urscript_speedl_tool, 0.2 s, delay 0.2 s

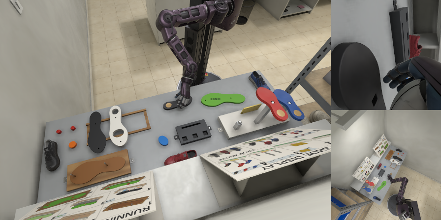R 40 814 574, -61 77 -20, 32 1 -95, 62, tips 13 2 104, 18 77 105, 3 76 105, -10 77 102, -23 77 91. Base. Camera 1640, -4 84 54, 100 4 0

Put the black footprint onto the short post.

speedl(in_tool([0.002, -0.002, 0.006, 0.00, 0.00, 0.00]), a=5)
rq_move(59)
set_thumb([0.000, 0.000, 0.000])
set_index([0.000, 0.000, 0.000])
set_middle([0.000, 0.000, 0.000])
set_ring([0.000, 0.000, 0.000])
set_little([0.000, 0.000, 0.000])
set_base([0.000, 0.000, 0.00])
